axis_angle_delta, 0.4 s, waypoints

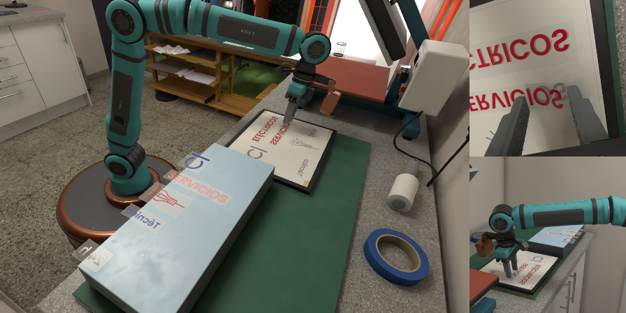R 732 -28 55, -14 -14 -98, 33 93 -18, 41. Camera 651 -794 474, -9 77 -63, 99 16 5

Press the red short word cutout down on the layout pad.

position: -0.1 -0.2 0.2; rotation: 0.48 -0.88 -0.03 0.5; gripper: 6.3
